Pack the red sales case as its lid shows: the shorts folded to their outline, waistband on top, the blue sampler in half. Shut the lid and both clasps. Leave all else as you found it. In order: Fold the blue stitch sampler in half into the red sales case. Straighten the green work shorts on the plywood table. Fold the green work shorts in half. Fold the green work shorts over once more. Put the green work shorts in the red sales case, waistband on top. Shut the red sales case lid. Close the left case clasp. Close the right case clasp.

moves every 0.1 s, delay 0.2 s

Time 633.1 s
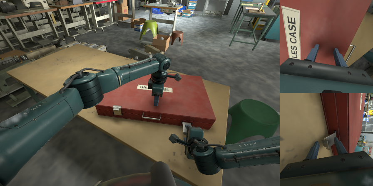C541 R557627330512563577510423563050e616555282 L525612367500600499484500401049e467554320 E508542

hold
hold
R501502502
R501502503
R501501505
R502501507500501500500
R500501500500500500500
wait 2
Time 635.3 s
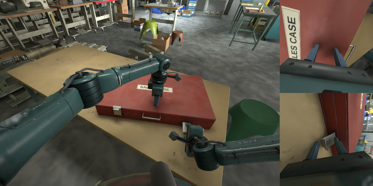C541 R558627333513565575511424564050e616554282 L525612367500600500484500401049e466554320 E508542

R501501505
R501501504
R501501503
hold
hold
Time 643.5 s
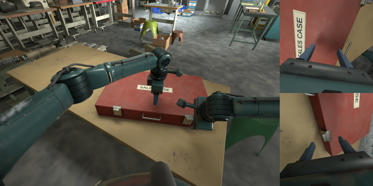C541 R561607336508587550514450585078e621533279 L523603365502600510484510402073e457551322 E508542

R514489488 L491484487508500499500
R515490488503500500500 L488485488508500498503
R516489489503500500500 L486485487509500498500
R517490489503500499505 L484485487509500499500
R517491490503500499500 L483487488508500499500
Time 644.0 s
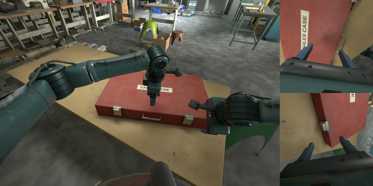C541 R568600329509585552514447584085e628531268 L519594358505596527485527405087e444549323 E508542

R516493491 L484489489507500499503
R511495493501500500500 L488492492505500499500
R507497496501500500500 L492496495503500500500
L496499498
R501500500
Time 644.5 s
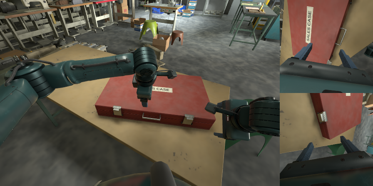C541 R576596324509583556514443581090e634532256 L511587352507591541486542410090e433547322 E508542

hold
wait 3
R500500499
hold
hold
hold
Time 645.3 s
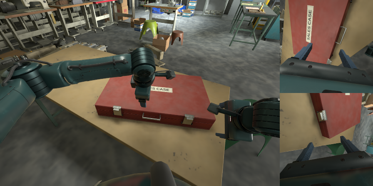C541 R577595323509582556514443581090e634532254 L510587352507591542486542411090e432547321 E508542

hold
hold
hold
hold
hold
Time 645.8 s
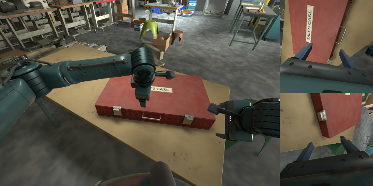C541 R577595323509582556514443581090e634532254 L510587352507591542486542410090e432547321 E508542

hold
hold
hold
hold
hold
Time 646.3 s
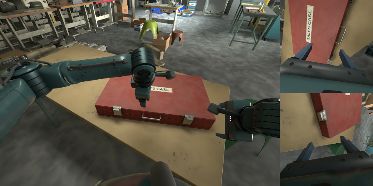C541 R577595323509582556514443581090e634532254 L510587352507591542486542410090e432547321 E508542

done
